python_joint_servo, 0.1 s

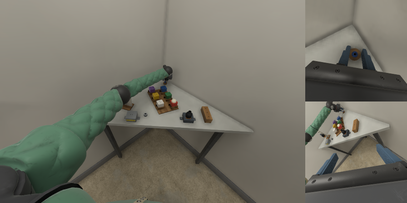R joints -24 32 58 134 -82 87 -6, 419 -552 1107, 65 56 -51, 36 -82 -44, 110. L joints 68 9 -69 43 -145 57 50, 1154 82 899, 61 10 -78, 16 -99 -1, 32. Torso joints 763. Base. Camera 143 11 1528, 72 15 -68, 20 -98 0
right.servo_j([-0.427, 0.552, 1.011, 2.335, -1.437, 1.525, -0.108])
right.gripper.move(0.110)
left.servo_j([1.193, 0.157, -1.209, 0.749, -2.539, 1.002, 0.865])
left.gripper.move(0.032)
torso.move(0.763)
base.move(0.000, 0.000, 0.000)

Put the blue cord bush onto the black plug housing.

right.servo_j([-0.427, 0.553, 1.011, 2.334, -1.437, 1.525, -0.109])
left.servo_j([1.191, 0.155, -1.206, 0.743, -2.536, 0.994, 0.864])
